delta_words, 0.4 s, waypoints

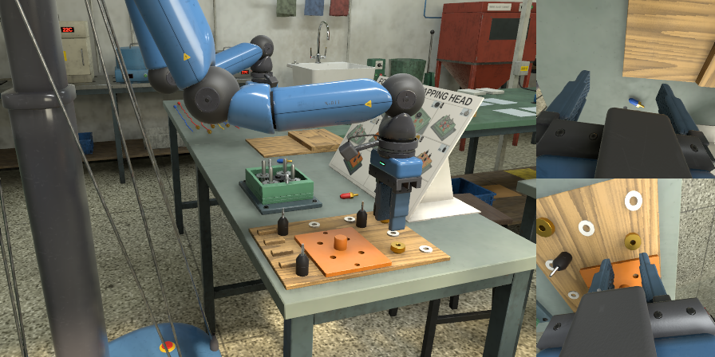R 223 342 758, 0 100 -1, 29 -1 -96, 37. L -21 299 1425, 0 100 0, 98 0 21, 94. Base. Camera 415, 0 33 94, 100 0 0

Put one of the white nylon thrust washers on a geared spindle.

R right 27 down 19 away 64 ccw 1 L right 0 B500500500
